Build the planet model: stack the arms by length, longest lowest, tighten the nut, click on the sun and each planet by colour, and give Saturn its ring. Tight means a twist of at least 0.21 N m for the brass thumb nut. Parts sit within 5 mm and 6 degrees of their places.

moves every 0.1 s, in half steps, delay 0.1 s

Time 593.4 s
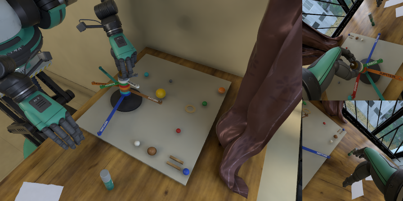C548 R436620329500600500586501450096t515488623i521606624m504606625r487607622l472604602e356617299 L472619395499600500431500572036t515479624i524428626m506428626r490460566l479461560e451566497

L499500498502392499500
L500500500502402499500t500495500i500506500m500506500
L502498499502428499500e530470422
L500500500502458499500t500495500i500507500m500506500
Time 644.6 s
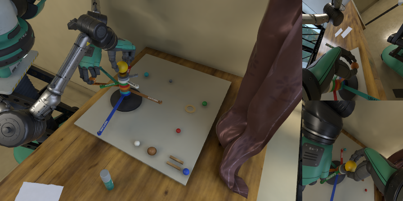C548 R471613395500600500557500582035t515520624i524570625m506570625r490543556l478541551e410611325 L439630399500600500527500596018t513471624i525438625m505437625r489457556l478459551e428564500

hold
R500502500t500511498i499494499m500495499
R500498500t501500500i500499500m500499500
Rt500499500i500501500m500501500
R499498498t500499500i500502500m500502500
R497494499t500499500i500502500m500502500
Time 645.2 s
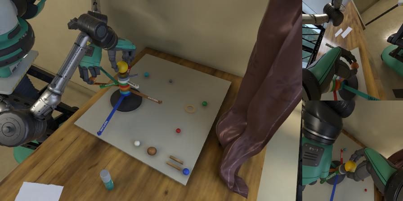C548 R471613395500600500557501582038t516518624i524571625m506572625r490543556l478541551e410611325 L439630399500600500527500596018t513471624i525438625m505437625r489457556l478459551e428564500

R498486501t500498500i500503500m500503500
R499468503t499495500i500507500m500506500r500498503l500500502
R500454500t499496500r500497504l500499503
R500456500i499504500r500498506l501498506 Lt504476492i497513496m500512495
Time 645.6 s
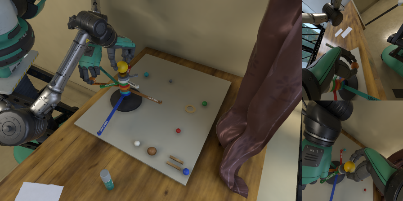C548 R471609395500600500557500582047t515515625i524577625m506577625r490542558l478541552e413608326 L439630399500600500527500596018t513471624i525438625m505437625r489457556l478459551e428564500

R498468501l500499504
R498484501m500501500l500500503
Rr500500502l500500502
R500500500t500501500r500500502
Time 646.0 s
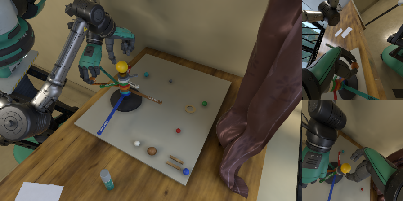C548 R471603395500600500557500582050t515514624i524579625m506579625r490540563l478540557e414606327 L439630399500600500527500596018t514471624i524438626m505437625r489457556l478459551e428564500

Rr500500502l501500502
Rr500500502
Rt500497501i499504501m500495498
Rt500489501i497513501m499482489
Rt500480500i494521500m499470471
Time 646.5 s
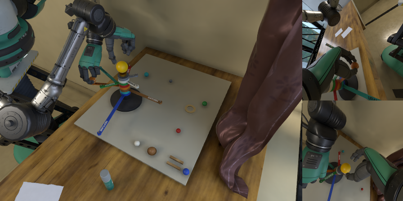C548 R471603395500600500557501582052t515512625i523582626m506576624r490540566l479540559e414606327 L439630399500600500527500596018t514471624i524438626m505437625r489457556l478459551e428564500

Rt500479498i493520497m500471458
Rt500485497i495512497m501486466l500499500
Rm501495481 Lt502476492
Rm500499492
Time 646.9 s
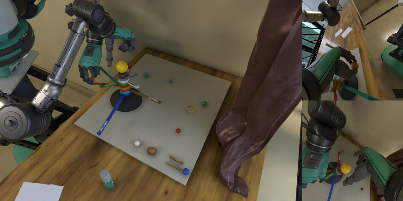C548 R471603395500600500557501582070t515489623i516604624m506544578r490540566l479539559e414606327 L439630399500600500527500596018t514471624i524438626m505437625r489457556l478459551e428564500

hold
hold
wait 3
R507508483500504500500t500511502i499495502 Lt501487496i499508497m500507497
R515518462500508500500t500516502i499490502 L500500500t500499500i500501500m500501500
